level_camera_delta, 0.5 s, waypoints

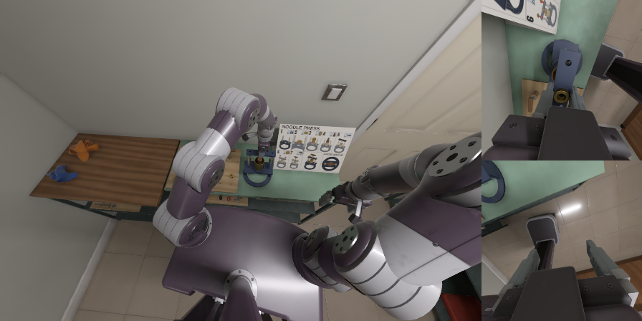R 357 603 171, 0 100 0, 97 0 -23, 94. L 106 686 468, 0 100 -1, -7 -1 -100, 32. Camera 934, 0 85 52, 100 0 0

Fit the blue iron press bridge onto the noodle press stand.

R500500500500500500500 L500520500501500500490
